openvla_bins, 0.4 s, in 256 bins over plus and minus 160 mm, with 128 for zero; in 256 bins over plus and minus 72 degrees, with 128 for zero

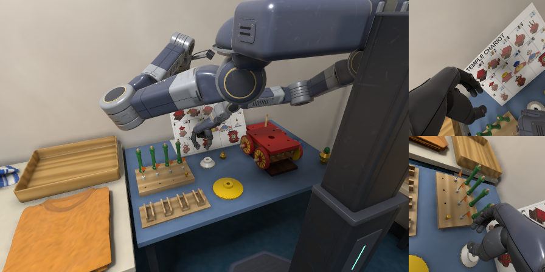R -8 44 949, 3 87 49, -96 -11 25, 24, tips 15 27 124, 24 66 126, 7 66 125, -10 40 66, -21 39 59. L -77 -173 917, 2 87 50, 19 48 -85, 24, tips 15 -27 125, 24 -66 125, 6 -66 125, -10 -41 66, -21 -39 60. Base. Camera 625, -2 -87 -49

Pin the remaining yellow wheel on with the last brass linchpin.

83 176 124 128 120 123 64 128 128 128 128 128 128 128 128 128 128 128 128 128 128 128 128 128 128 128 128 128 65 128 128 128 128 128 128 128 128 128 128 128 128 128 128 128 128 128 128
